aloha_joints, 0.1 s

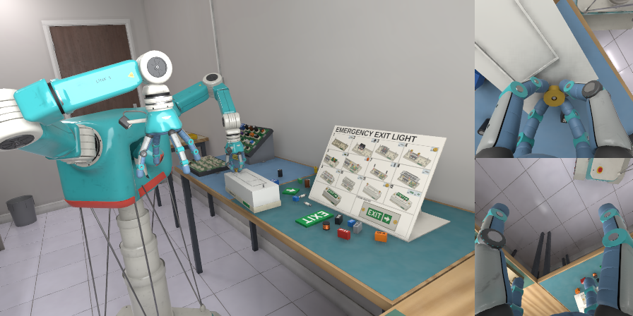R joints 96 95 -69 111 114 -101 -11, 382 -395 311, 0 1 -100, 64 77 1, 126, tips 0 -73 123, 72 0 123, 0 72 123, -72 0 123. L joints 107 69 -115 123 -83 58 -69, 383 262 97, -1 0 -100, -73 -68 1, 23, tips 0 18 124, 18 0 124, 0 -18 124, -19 0 125. Torso joints 377. Base. Camera 690 -1047 486, -22 95 -25, 97 19 -11
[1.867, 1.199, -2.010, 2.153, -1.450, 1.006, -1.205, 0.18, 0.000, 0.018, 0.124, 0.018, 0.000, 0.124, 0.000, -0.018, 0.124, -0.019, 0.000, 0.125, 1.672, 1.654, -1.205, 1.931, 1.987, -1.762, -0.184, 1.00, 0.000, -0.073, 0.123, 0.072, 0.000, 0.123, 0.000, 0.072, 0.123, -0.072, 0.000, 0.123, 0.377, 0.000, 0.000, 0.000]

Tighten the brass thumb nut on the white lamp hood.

[1.864, 1.199, -2.009, 2.154, -1.454, 1.005, -1.220, 0.04, 0.000, -0.002, 0.112, -0.009, 0.000, 0.107, 0.000, 0.009, 0.106, 0.010, 0.000, 0.106, 1.672, 1.655, -1.205, 1.931, 1.987, -1.762, -0.184, 1.00, 0.000, -0.073, 0.123, 0.072, 0.000, 0.123, 0.000, 0.072, 0.123, -0.072, 0.000, 0.123, 0.377, 0.000, 0.000, 0.000]
